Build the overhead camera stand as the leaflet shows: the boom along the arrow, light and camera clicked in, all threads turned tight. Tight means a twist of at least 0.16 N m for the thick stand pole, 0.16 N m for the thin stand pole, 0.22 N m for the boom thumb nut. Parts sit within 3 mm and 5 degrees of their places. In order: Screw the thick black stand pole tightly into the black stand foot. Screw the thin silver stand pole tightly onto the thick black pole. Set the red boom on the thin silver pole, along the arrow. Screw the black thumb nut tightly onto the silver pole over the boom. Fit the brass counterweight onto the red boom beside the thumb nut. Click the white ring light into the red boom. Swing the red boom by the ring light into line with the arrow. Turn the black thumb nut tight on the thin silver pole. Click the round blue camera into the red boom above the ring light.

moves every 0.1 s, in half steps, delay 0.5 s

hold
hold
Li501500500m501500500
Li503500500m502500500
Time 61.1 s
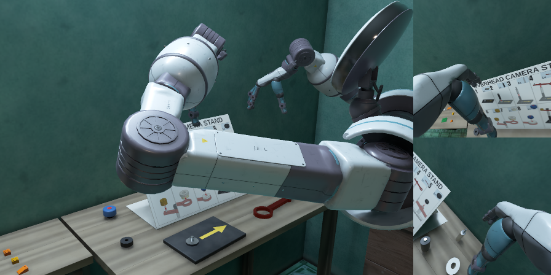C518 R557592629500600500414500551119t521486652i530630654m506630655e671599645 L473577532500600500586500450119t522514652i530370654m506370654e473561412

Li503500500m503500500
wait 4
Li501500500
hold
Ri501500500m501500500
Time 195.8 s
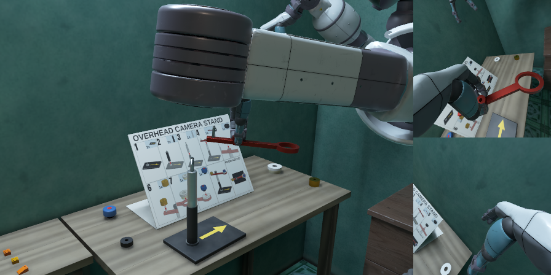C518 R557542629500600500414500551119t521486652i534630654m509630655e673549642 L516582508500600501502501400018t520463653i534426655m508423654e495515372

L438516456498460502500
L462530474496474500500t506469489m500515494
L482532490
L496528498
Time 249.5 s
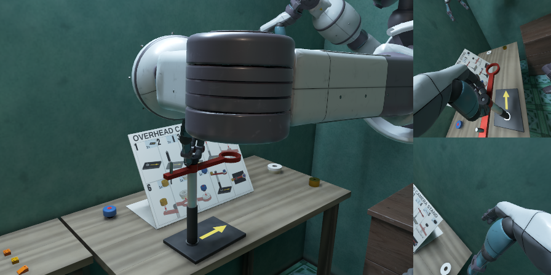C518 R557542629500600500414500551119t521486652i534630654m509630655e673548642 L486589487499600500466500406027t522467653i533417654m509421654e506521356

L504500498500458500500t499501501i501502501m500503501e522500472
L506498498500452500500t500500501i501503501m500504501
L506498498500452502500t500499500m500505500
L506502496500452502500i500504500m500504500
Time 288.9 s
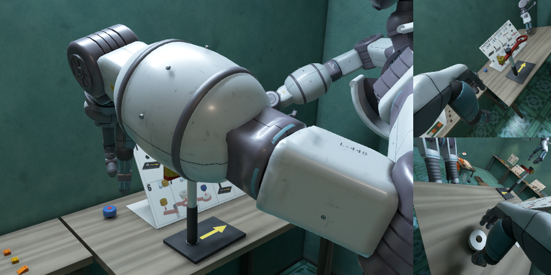C518 R561647616500600500474500404079t521508653i534608655m509608654e660537645 L458573416500600500534500406060t521482653i534402655m509401654e549547325

hold
hold
R502502502t500503500i500499500m500498500
Rt500506500i500496500m500495500
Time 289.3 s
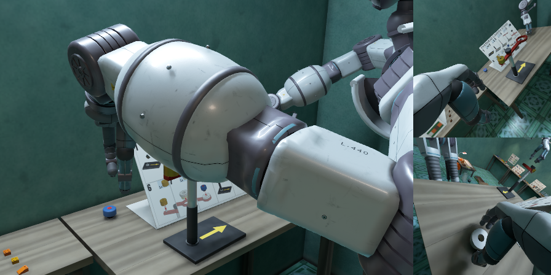C518 R561650616500600500474500404079t521508653i534608655m509608654e659539645 L458573416500600500534500406060t521482653i534402655m509401654e549547325

R500502500
Rt500505500i500496500m500495500
Rt500504500i500496500m500495500
Ri500495500m500495500
Rt500503500i500495500m500495500
Rt500504500i500495500m500495500
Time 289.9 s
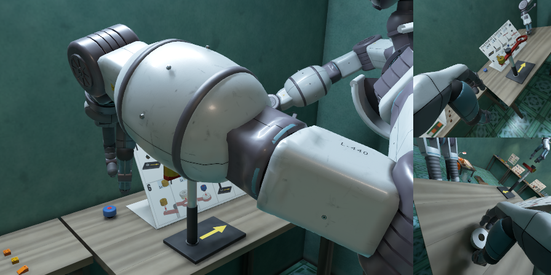C518 R561650616500600500474500404072t521512653i534605655m509605654e659539645 L458573416500600500534500406060t521482653i534402655m509401654e549547325

Ri500495500m500495500
Rt500504500i500495500m500495500
Rt500504500i500494500m500495500
Rt500504500i500494500m500495500
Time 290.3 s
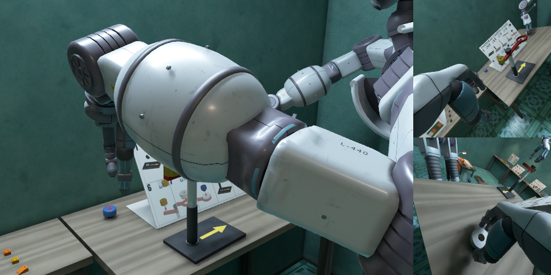C518 R561650616500600500474500404062t521517653i534600655m509599654e659539645 L458573416500600500534500406060t521482653i534402655m509401654e549547325

Rt501500500i500499500m501500500
Rt501507499i500498499m500498499
Rt501513498i499495499m500496499
Rt501518497i499492498m499493498
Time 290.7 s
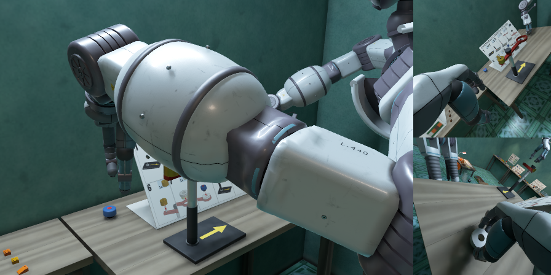C518 R561650616500600500474500404052t521521653i534594655m509593654e659539645 L458573416500600500534500406060t521482653i534402655m509401654e549547325

R500496500t501516497
R500476498500498500500t501517497i499490498m500491498
R496450490500496500500
R486428468500490500500i499490499
R476418446500484500500m500492498
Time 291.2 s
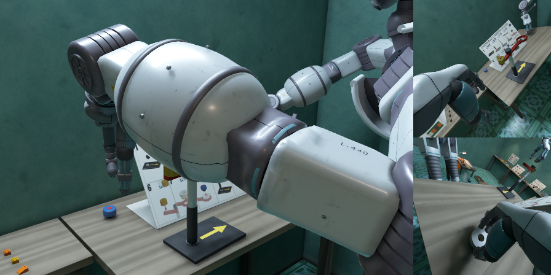C518 R561650616500600500474500404049t522522653i534592655m509591654e659539645 L458573416500600500534500406060t521482653i534402655m509401654e549547325

R468420428500480500500e464470502
R462424422500478500500
R460430418500476498500
R462434416498474498500
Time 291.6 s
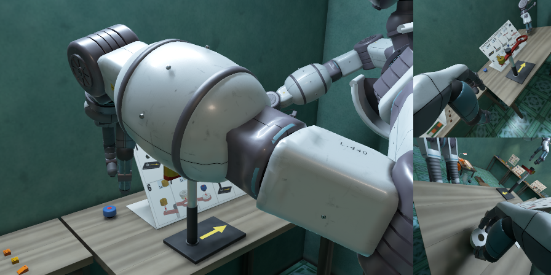C518 R561645616500600500475500403047t522523653i534591654m509590654e660537645 L458573416500600500534500406060t521482653i534402655m509401654e549547325

R460434416498474500500
R462436414498474500500e422468494
R460438412500472500500
R458440410500472500500
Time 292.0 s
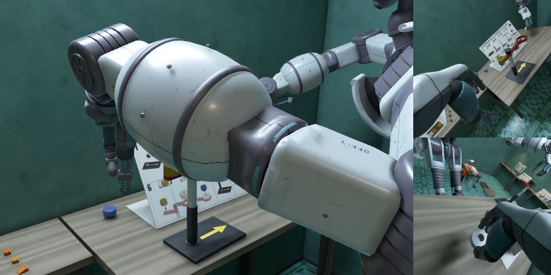C518 R555629603499600501488501401047t522523653i534591655m509590654e655532645 L458573416500600500534500406060t521482653i534402655m509401654e549546325

R458444410500472500500
R460444410498472498500
R458444410498472500500e402470472
R458446408498472500500e398464464
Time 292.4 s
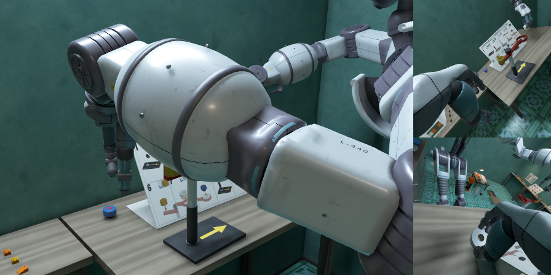C518 R547615585500600500506500400047t522523653i534591655m509590654e641526645 L458573416500600500534500406060t521482653i534402655m509401654e549546325

R458446408500472500500t500516497
R458446406500472500500
R458454406500474500500
R456454406500474500500
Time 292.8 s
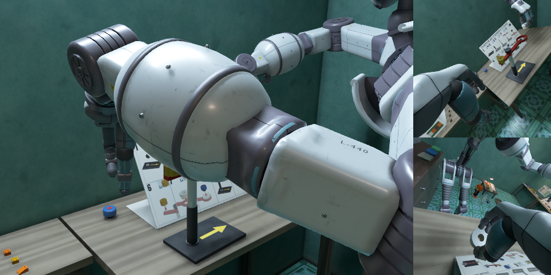C518 R539603567500600501526501404047t522523653i534591655m509590654e621520641 L458573416500600500534500406060t521482653i534402655m509401654e549546325

R456456406500476500500
R456458402498476500500e406476432
R456466402500478500500
R456474402500480500500
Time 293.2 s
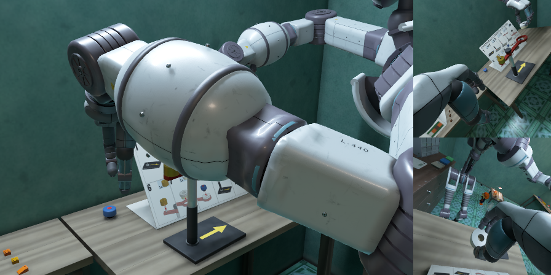C518 R530592548500600500545500411047t521523653i534591655m509590654e601514633 L458573416500600500534500406060t521482653i534402655m509401654e549546325

R464496420500484500500
R474518444498488502500
R486528474
R496528492
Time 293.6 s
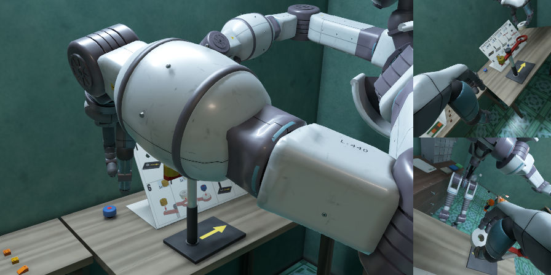C518 R521583528500600500561500420047t521523653i534591655m509590654e580509620 L458573416500600500534500406060t521482653i534402655m509401654e549546325

R500522502500500500500
R502516502
R500508500
R500506500
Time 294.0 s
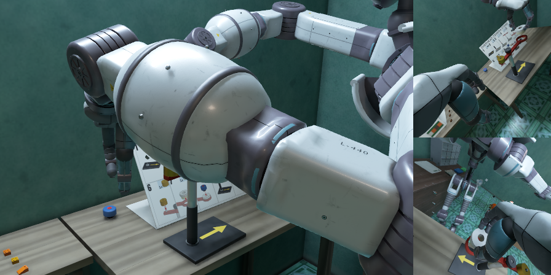C518 R513581511500600500570500428047t521523653i534591655m509590654e565509607 L458573416500600500534500406060t521482653i534402655m509401654e549546325

R500502500
hold
hold
R500502502
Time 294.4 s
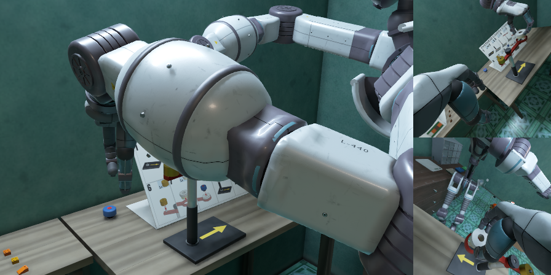C518 R513586511500600500570500429047t521523653i534591655m509590654e563512606 L458573417500600500534500406060t521482653i534402655m509401654e549546325

R500506502
R500510502
R500514500
R500516500
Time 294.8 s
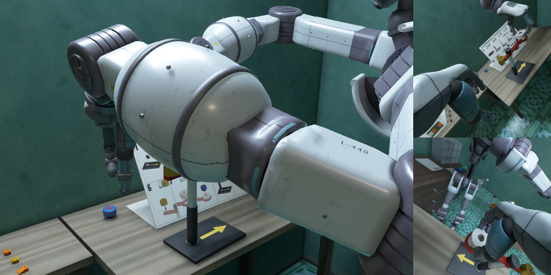C518 R513587510500600500570500429047t521523653i534591655m509590654e563512606 L458573416500600500534500406060t521482653i534402655m509401654e549546325

R500516500
R500510500
R500506500
hold
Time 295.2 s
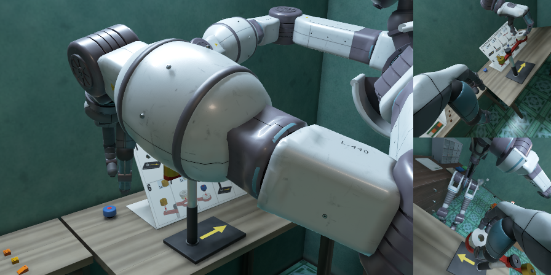C518 R513588511500600500570500429047t521523653i534591655m509590654e563513606 L458573416500600500534500406060t521482653i534402655m509401654e549546325

hold
hold
R500502500t502528494i498485497m499487496
R500506500t504543487i498478494m499480493
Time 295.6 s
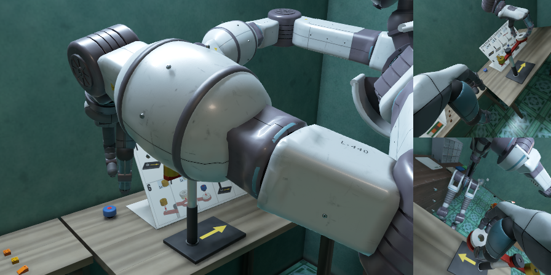C518 R513591511500600500570500429047t521523653i534591655m509590654e563514606 L458573416500600500534500406060t521482653i534402655m509401654e549546325

R500510500t504546485i498477493m499479492
R500510500t503535491i498482496m500484495
Rt501512498i499495499m500495499
Rt500498500i499502501m500502501
Rt501491501i500504501m500505501
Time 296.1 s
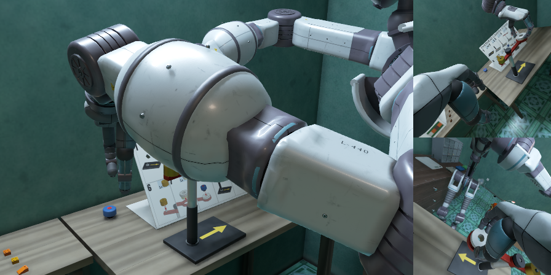C518 R513592511500600500570500429046t521523653i534590655m509589654e563514606 L458573416500600500534500406060t521482653i534402655m509401654e549546325

Ri500504500
Rt501492501i500503500m500503500
Rt501490501i500504500m500504500
Rt501486501i500507500m500507500
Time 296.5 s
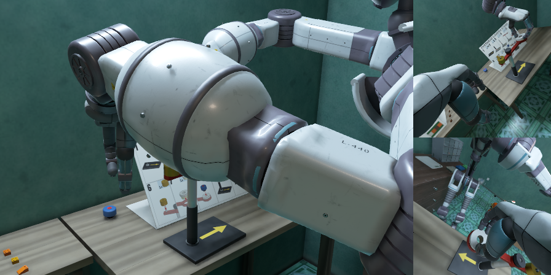C518 R513592511500600500570500429036t520530652i534587654m509586653e563514606 L458573416500600500534500406060t521482653i534402655m509401654e549546325

Rt502485501
Rt502486501m500504500
Rt503489501
Rt504491501
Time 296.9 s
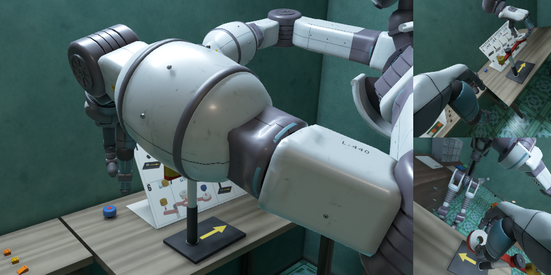C518 R513592510500600501570501429044t520527652i534592655m509591654e563514606 L458573416500600500534500406060t521482653i534402655m509401654e549546325

R498506504
R498494506t505495501
R498482508t504500501i500498500m500499500
R498482506t501508500i500495500m500495500
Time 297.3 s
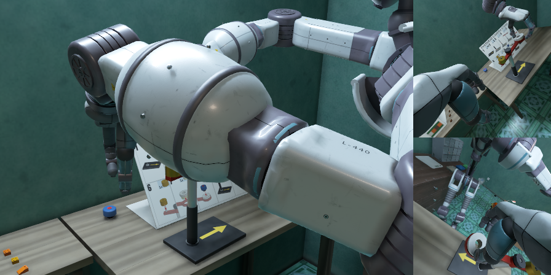C518 R513592510499600501571501429061t519516652i534598655m509598654e563514606 L458573416500600500534500406060t521482653i534402655m509401654e549546325

R500490502t498512500i500491500m500492500
Rt498512499i500490500m500490500
Rt499511500i500489500m500489500
Rt500511500i500495500m500495500
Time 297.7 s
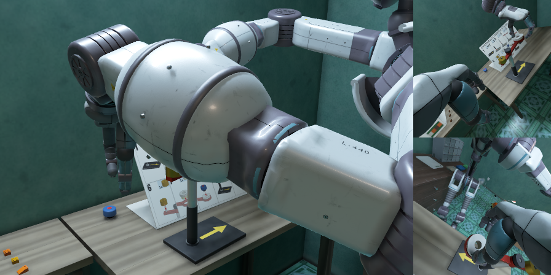C518 R513591511499600501571501429068t522510653i534598655m509598654e563514606 L458573416500600500534500406060t521482653i534402655m509401654e549546325

Rt500509500i500496500m500496500
Rt501508498i499494499m500495499
Rt500499500i500498500m500499500
Rt500501500m501500500
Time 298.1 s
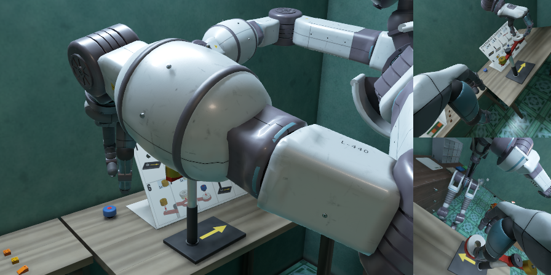C518 R513589511500600500570500429045t521523653i534588655m509588654e564513606 L458573416500600500534500406060t521482653i534402655m509401654e549546325

Rt501510498i500496499m500496499
R500506500t500500501i500501500m500500501e500498500
R500512500t499498501m500501501e498498498
R500516500t499495501
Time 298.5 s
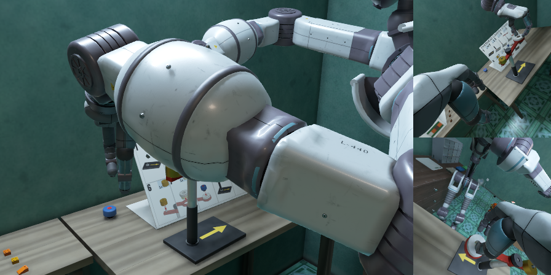C518 R513589511500600500570500429026t522534652i533581654m509581654e563513606 L458573416500600500534500406060t521482653i534402655m509401654e549546325

R500514500m500501500
R500518500
R498522500
R498524500t499498501
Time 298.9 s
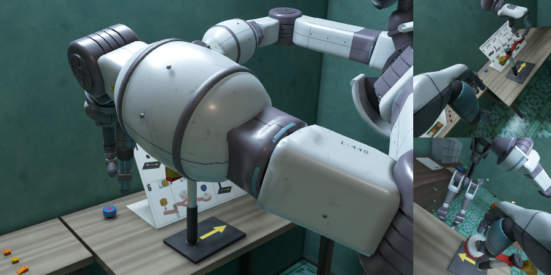C518 R513590511500600500570500429023t522537653i534580654m509581654e563513606 L458573416500600500534500406060t521482653i534402655m509401654e549546325

R498522500
Rt498497501
hold
Rt498495502
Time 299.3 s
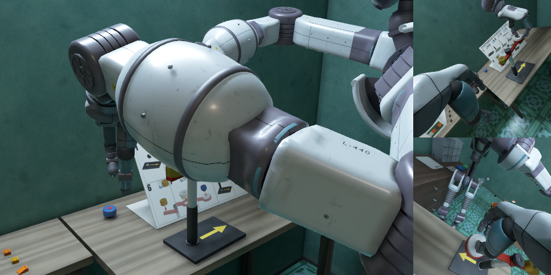C518 R513591511500600501570501429027t522535653i534582654m509582655e563513606 L458573416500600500534500406060t521482653i534402655m509401654e549547325

Rt498495502
R498520502t497494502
R498514500
R498504500t497493501
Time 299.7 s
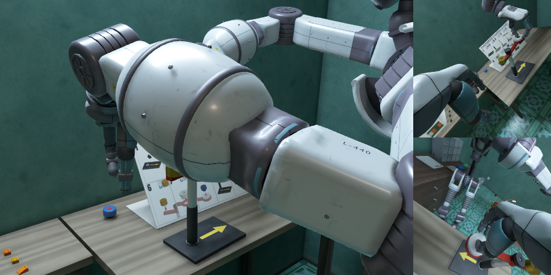C518 R513591511499600502570502429025t522536652i534582654m509582655e563513606 L458573416500600500534500406060t521482653i534402655m509401654e549547325

R498496500t498493501
R498490500t498493501i500501500m500501500
Rt498490500i500505500m500505500
R500494500t500493499i500508500m500508500
R502498500t501494499i500510500m500510500
Rt502494499i500510500m500511500
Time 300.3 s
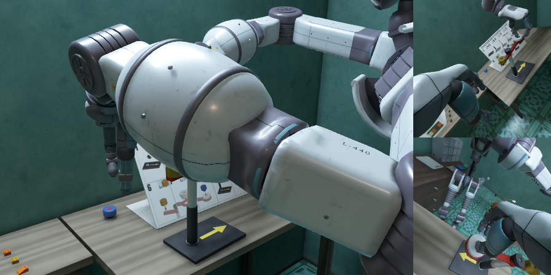C518 R513591511499600501570501429028t521534654i534582654m509582655e563513606 L458573416500600500534500406060t521482653i534402655m509401654e549547325

Rt501492500i500510500m500510500
Rt501494500
hold
hold
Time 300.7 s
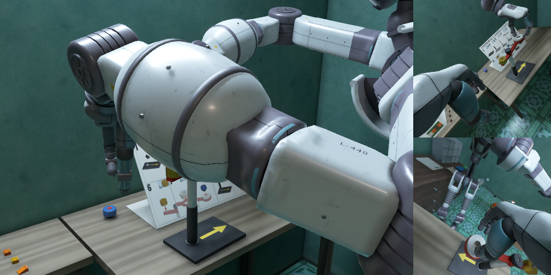C518 R513589511500600500570500429044t520524654i534588654m509588655e563513606 L458573416500600500534500406060t521482653i534402655m509401654e549547325

hold
R500502500
R500508500
R498514500
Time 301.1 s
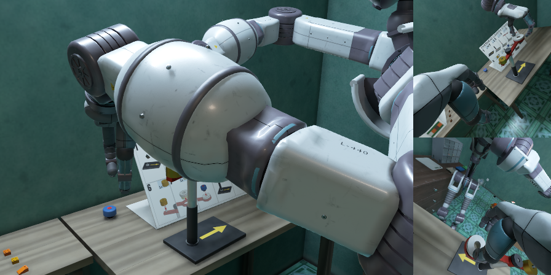C518 R513589511500600500570500429063t521516653i534599654m509600655e563513606 L458573416500600500534500406060t521482653i534402655m509401654e549547325

R498518502
R498518502
hold
Rt500503500i500498500m500498500
Rt500506500i500495500m500495500
Rm500495500
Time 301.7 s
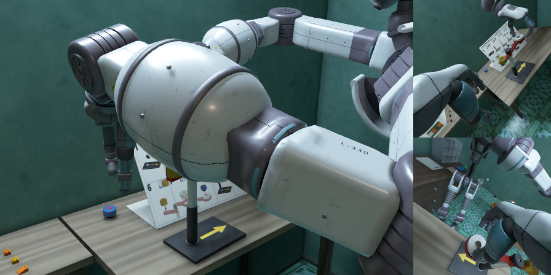C518 R513591511500600500570500429063t521516653i534600654m509600655e563513606 L458573416500600500534500406060t521482653i534402655m509401654e549547325

R500510500i500495500m500495500
Ri500495500m500495500
Ri500495500m500495500
Rt500504500i500495500m500495500
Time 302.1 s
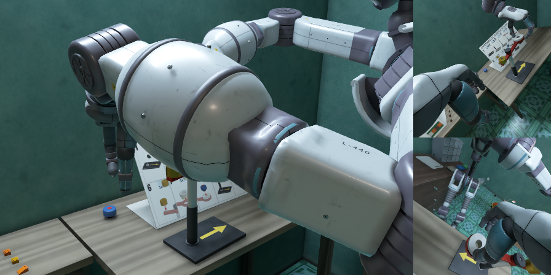C518 R513592511499600501570501429063t521516653i534600654m509600655e563514606 L458573416500600500534500406060t521482653i534402655m509401654e549547325

Rt500505500i500495500m500495500
Ri500495500m500495500
Rt500505500i500495500m500495500
Rt500505500i500495500m500495500
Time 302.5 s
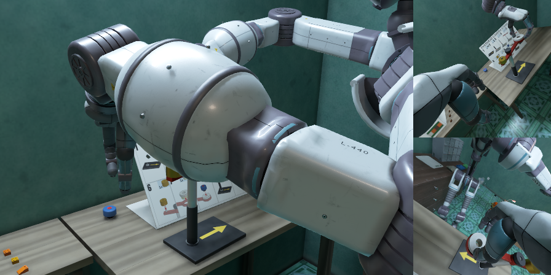C518 R512592512499600501570501429054t521519653i534593655m509593655e563514606 L458573416500600500534500406060t521482653i534402655m509401654e549547325

Rt500505500i500495500m500495500
Rt500506500i500495500m500495500
Ri500495500m500495500
Rt499506500i500495500m500499500
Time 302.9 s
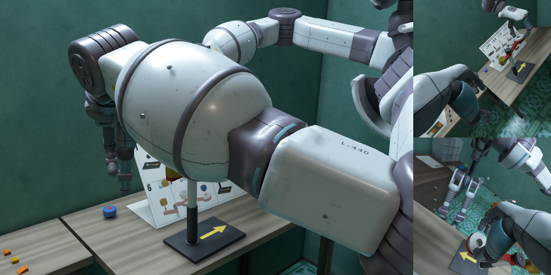C518 R513592512499600501570501429046t521520653i534587655m509586655e563513606 L458573416500600500534500406060t521482653i534402655m509401654e549547325

Rt499507500i500501500
hold
Rt499508500i500501500
Rt499508500
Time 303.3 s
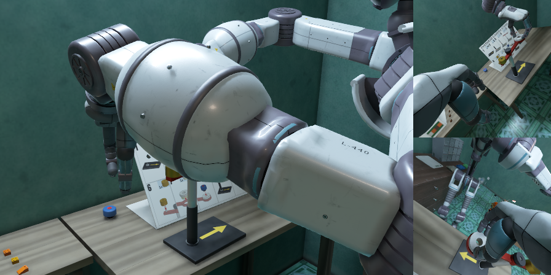C518 R513592512499600501570501429038t522522653i534580655m509581655e563513606 L458573416500600500534500406060t521482653i534402655m509401654e549547325

Rt499508500
Rt499509499
Rt499509499
Rt499509499
hold
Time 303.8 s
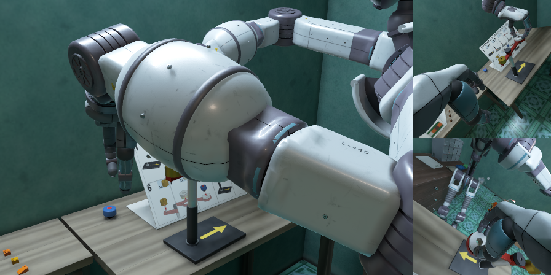C518 R513592512499600501570501429037t522523654i534581655m509581655e563513606 L458573416500600500534500406060t521482653i534402655m509401654e549547325

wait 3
Rt499505499
Rt499508499i499496499m500496499
Rt500510498i499494498m500495498
hold
R500510498
R500508500t500510499
R500506500
Rt500512498m500495498
hold
hold
R500498498 L508496522t500497500i500503500m500503500
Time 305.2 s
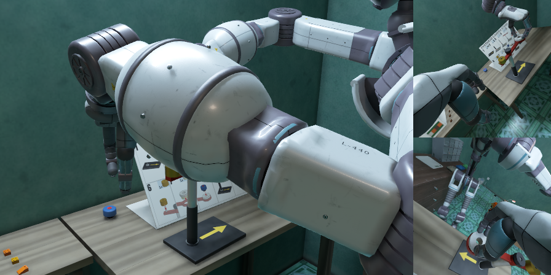C518 R513591511499600501570501429033t522526653i533578654m509581655e563514606 L458573416500600500534500406060t521482653i534402655m509401654e549547325

R500490500t500509499i500502500m500498498 L520492546500498500500t500494500i500502500m500501500
R498488502t499502500i500510501m500505499 L532486574500496500500t500497500i500501500
R496490506t499497500i500515501m500511500 L540484590500494500500t500498500i500501500m500501500
R496492506t499490500i500516500m500514500 L544484598500494500500t500501500m500502500
R494496506t500488500i500513500m500513500 L542486598500492500500
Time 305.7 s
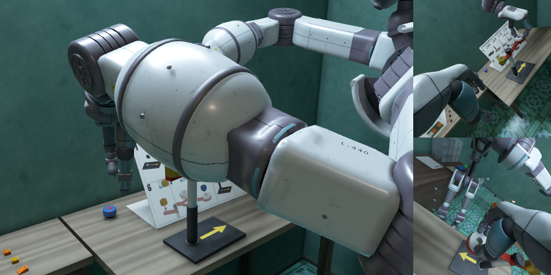C518 R513591511500600501570501429032t522526653i533577654m509581655e563514606 L458573417500600500534500406060t521482653i534402655m509402654e549547325

R492496506t500488500i500511500m500511500 L542488598500492500500
R492498506t500489500i500511500m500511500 L542490598502492500500
L542490600502492500500
L544494600502492500500
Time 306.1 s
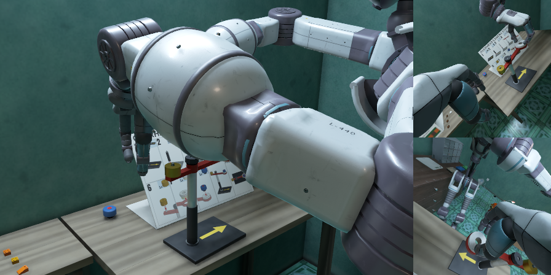C518 R512589512500600500570500429042t521527653i533589655m509589655e563513606 L464570432500600500537500407054t521478653i534404655m509403654e545543326

L544498600502494500500
Re500500502 L542504598502494500500e438452548
L542512598502494500500
L542522596502494502500
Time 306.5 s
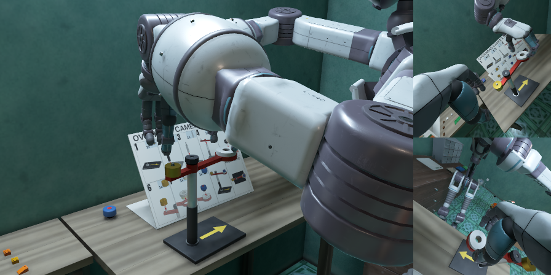C518 R510589513500600500570500429071t521512653i533604655m509604654e563513606 L473568452500600499542500409054t521479653i534405655m509405654e536536330

L534538576500494500500
L518548544
L508544518
L502534502
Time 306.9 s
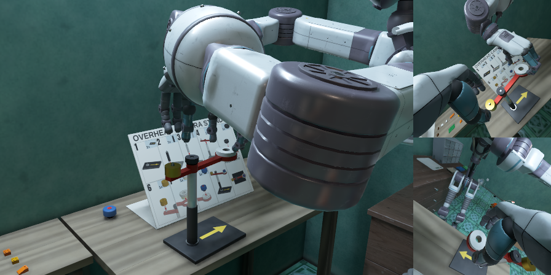C518 R511589513500600500570500429075t521510653i533606654m509606654e563513606 L481567472500600500547500412054t521479653i534405655m509405654e524529339

L500524496
L500516498
hold
L500504502
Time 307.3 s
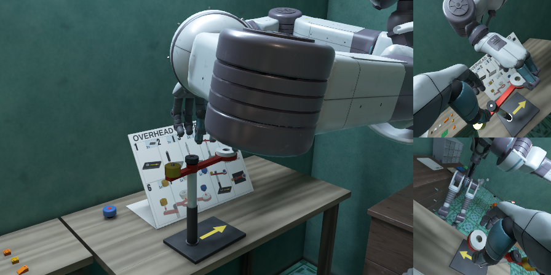C518 R511589514500600500570500429076t521510653i533606654m509606654e563513606 L487575486500600499550499413054t521479653i534405655m509405654e513521349

hold
hold
hold
R500506500
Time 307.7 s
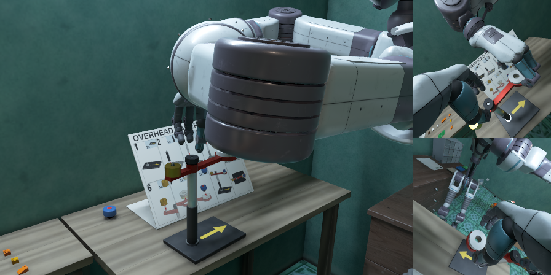C518 R511589513500600500570500429076t521510653i533606654m509606654e563513606 L487579486500600500550500413054t521479653i534405655m509405654e512522349

R502512500
R502518500 L500502500
R500518498
R500516498
R500514500
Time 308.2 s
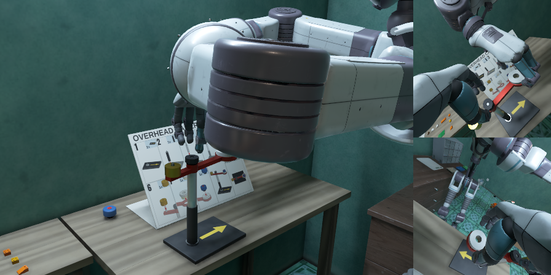C518 R511589513500600500570500429076t521510653i533606654m509606654e563513606 L487580486500600500550500413054t521479653i534405655m509405654e512523349

R502510500
hold
R500500500
Rt500504500i500498500m500498500
